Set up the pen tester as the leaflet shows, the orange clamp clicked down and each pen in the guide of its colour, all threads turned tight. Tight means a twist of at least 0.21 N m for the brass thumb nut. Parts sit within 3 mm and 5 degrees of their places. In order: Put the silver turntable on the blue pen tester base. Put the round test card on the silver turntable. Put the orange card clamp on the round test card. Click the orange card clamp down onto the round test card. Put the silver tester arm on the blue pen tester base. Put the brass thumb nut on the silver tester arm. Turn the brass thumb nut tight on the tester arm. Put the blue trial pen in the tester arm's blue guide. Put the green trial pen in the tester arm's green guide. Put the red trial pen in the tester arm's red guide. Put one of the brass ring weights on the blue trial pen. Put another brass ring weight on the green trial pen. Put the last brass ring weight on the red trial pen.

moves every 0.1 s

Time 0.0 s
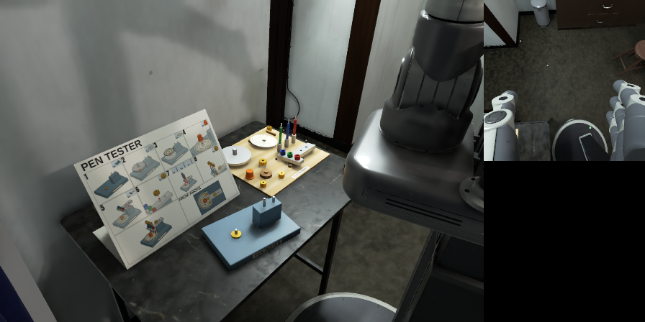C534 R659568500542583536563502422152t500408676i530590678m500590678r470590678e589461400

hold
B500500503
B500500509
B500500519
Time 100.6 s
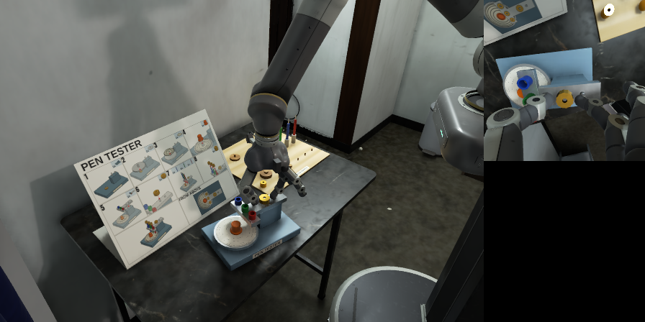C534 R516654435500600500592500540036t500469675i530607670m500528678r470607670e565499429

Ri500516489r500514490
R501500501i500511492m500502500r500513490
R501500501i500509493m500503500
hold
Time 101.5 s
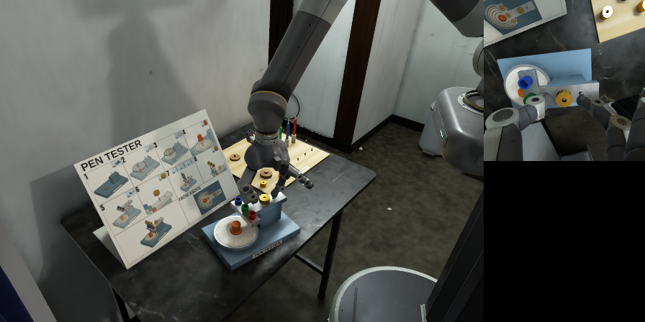C534 R516651435500600500592500540040t500468675i530623658m500532678r470624657e566498430

R502471507500501500500t500504500m500496500
R506466519501503500500
R509469532501504500500m500495500
R511478542501505500500t500504500m500495500
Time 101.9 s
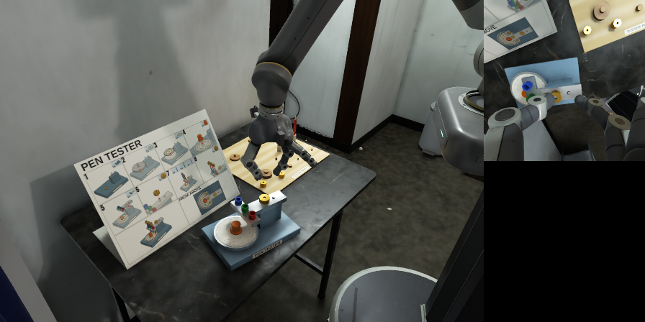C534 R519638446499600501593501536032t500472675i530623659m500527678r470624657e574489432

R513487547502506500500t500504500m500495500
R513493549502507500500t500502500m500496499
R514496549502508500500t500509497i500499501m500486495r500495504e507497521
R514498549503508501500t500502500i500501499m500495499r500499500e506499520
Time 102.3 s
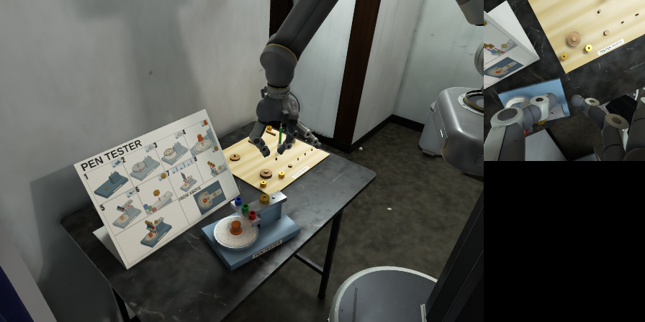C534 R525635468499600504597500525018t500477674i530623659m500518676r470622659e579486440

R513499549503508501500t500508498i500498501m500488497r500495504
R513499549503508500500t500497502i500502498m500506503r500503498
R513499549503508500500i500504496
R513500550503508500500i500505496
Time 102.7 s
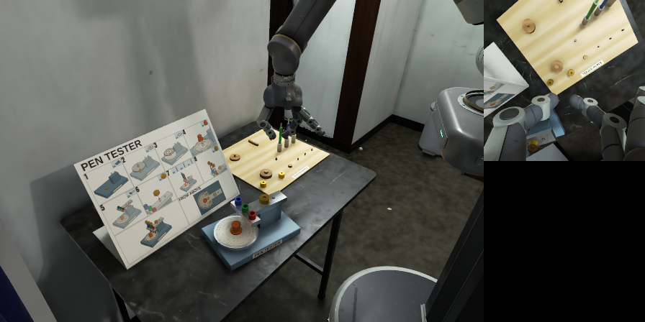C534 R531635490499600509599500513020t500477675i530621661m500520678r470624657e580487448

R513500549503508500500i500505496
R513501549503508500500i500504496
R513502548503508501500i500502498e502506522
R514502549503508501500i500502498e502507523
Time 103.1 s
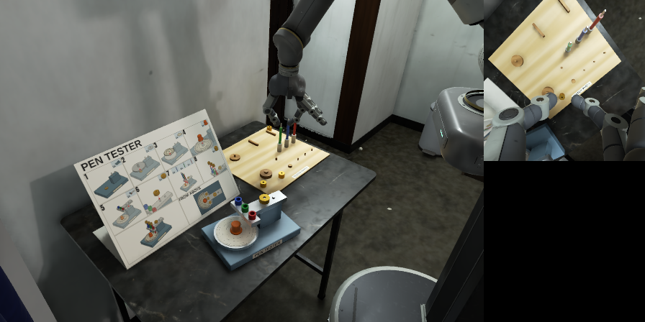C534 R537635512500599513600500500023t500476676i530622659m500522678r470625657e581489457

R514502549503507500500e501510521
R513503549503506500500
R513505548502506500500
R513507548502505500500
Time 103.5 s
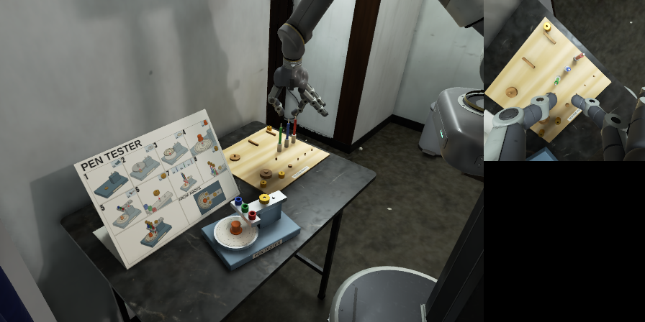C534 R543637534501599515600500490023t500476676i530623659m500522678r470625657e581495468

R511516540502504500500
R506529523i500503497
R502534509
R500530502
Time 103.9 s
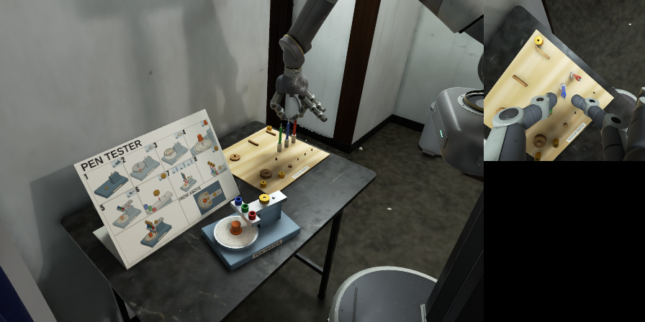C534 R546649543502599516599500488023t500476676i530622659m500522678r470625657e578505477

R500520499
hold
R500501499
hold
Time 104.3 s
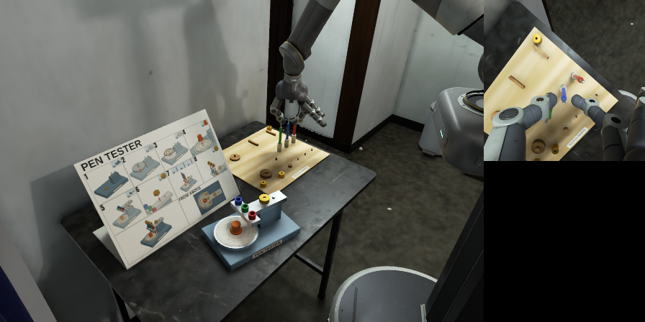C534 R546653543502599517599500488023t500476676i530622659m500522678r470625657e577508478

hold
hold
hold
R500500499
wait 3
R500504500
R500509500
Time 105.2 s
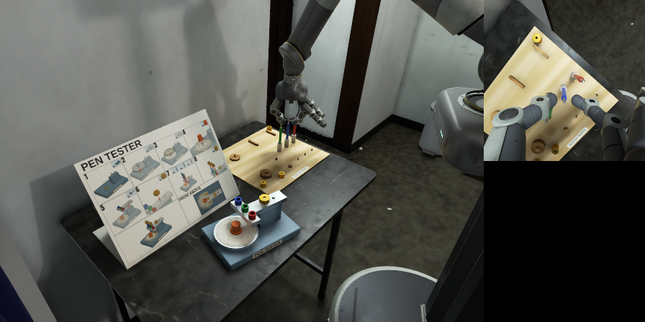C534 R546653543502599517599500488023t500476676i530622659m500522678r470625657e576508478

R500511500e498507505
R500509501t500504500i500503498m500496500e499506504
R500505500t500505500m500495500e499504502
R501503500t500505500m500495500e499502501
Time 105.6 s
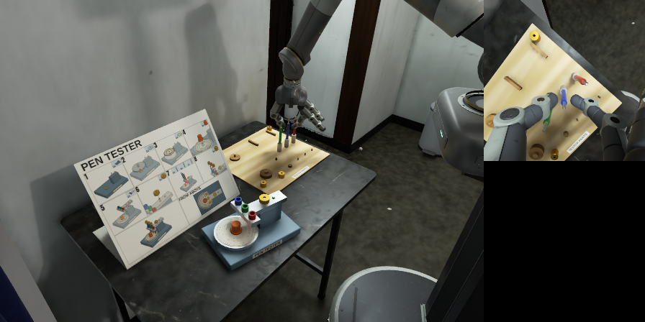C534 R546657543502599517599500488019t500478676i530623658m500520678r470625657e576511480

Rt500505500m500495500e499501501
R500501500t500505500m500495500
Rt500505500m500495500
Rt500505500m500495500
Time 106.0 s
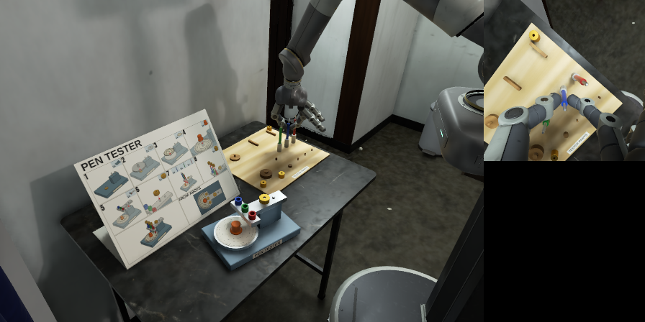C534 R546658543502599517599500488008t500483676i530624657m500514678r470625657e575511480

Rt500502499m500497499
Rt500505498i500496504m500490496r500498502
Rt500509495i500493506m500484492r500494505
R500498500t500511495i500493506m500482492r500491508
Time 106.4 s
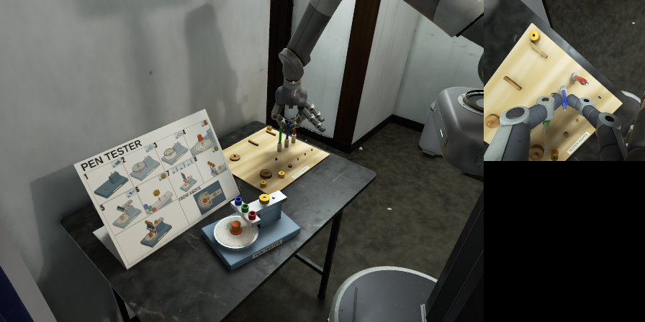C534 R546658543502599517599500488005t500484676i530622659m500513678r470623659e575511480

R500495500t500512495i500492506r500491507
R500486500i500492506r500492506
R500476499i500492506r500492506
R500464496501497500500t500511496i500492505r500492505e512475489
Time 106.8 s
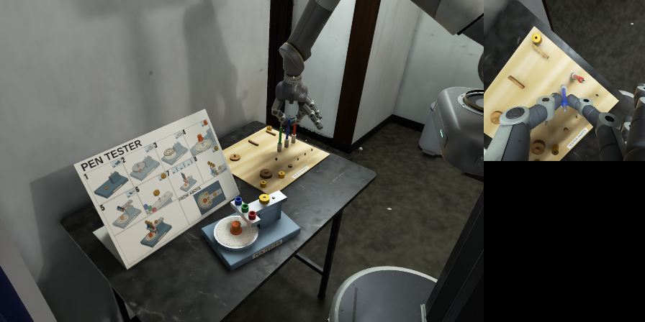C534 R546652543502599517599500488004t500485675i530612667m500512678r470612667e577507478

R499456492501494499500i500492505r500492505e517468485
R498456481500491499500i500492505r500496503e518466480
R496462469499488500500i500492505r500495503e517467475
R495471460500485500500e515470473
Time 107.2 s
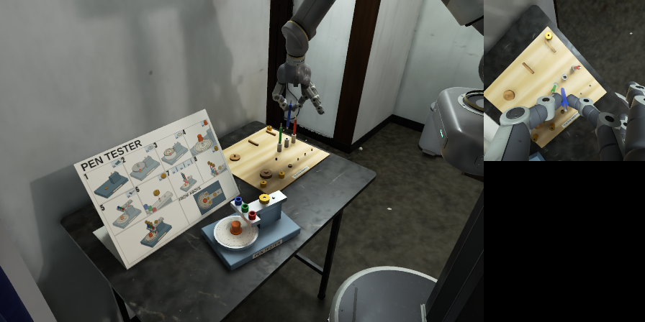C534 R545633535499598518600500502004t500485675i530603673m500513678r470606672e585492469

R495479454500484499500r500500499e513474473
R495486452500483499500r500499500e512479476
R494492453500482500500r500498501
R494495455500483500500r500494503
